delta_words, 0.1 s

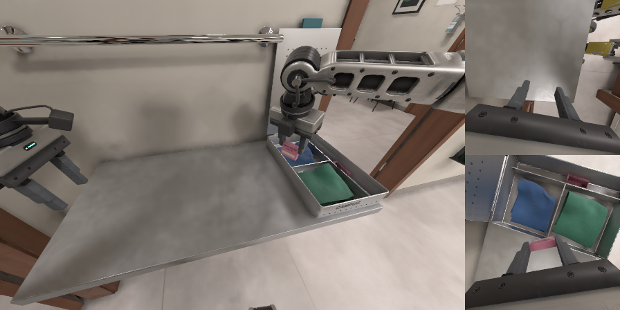R 169 257 362, 22 95 21, 69 0 -72, 49. L -326 249 195, 12 99 1, 9 0 -100, 51. Base. Head -6 39. Camera 372, 0 63 78, 100 0 0

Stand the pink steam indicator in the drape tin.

R right 51 down 2 away 1 cw 9 close 2 L right 0 tipaway 0 B500500500 E500500
